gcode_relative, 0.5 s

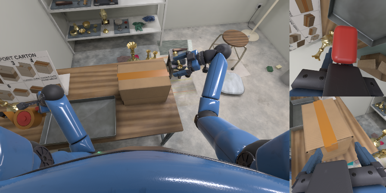R 585 -173 240, 15 79 -59, 99 -10 12, 94. L 362 527 187, 3 71 -70, -90 -28 -32, 26. Base. Head 0 62. Camera 96 0 806, 47 0 -88, 0 -100 0

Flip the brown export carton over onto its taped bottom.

T1 G91 G1 X-7.4 Y-10.3 Z-82.9 A14.8 B4.8 C11.9 S94.0
T2 G91 G1 X-53.9 Y112.3 Z-58.6 A1.0 B12.2 C-4.5 S0.0
